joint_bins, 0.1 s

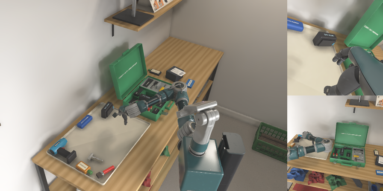R joints 116 86 -121 125 44 -96 101, 430 -441 121, 3 -14 -99, 43 -89 14, 65, tips 15 7 125, 24 87 126, 7 86 125, -10 41 66, -21 39 59. Torso joints 624. Base. Camera 306 760 1284, 0 -78 -62, -100 -6 7

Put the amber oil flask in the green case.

122 103 131 117 147 120 155 172 128 128 128 128 128 128 128 128 128 128 128 128 128 128 128 127 128 128 128
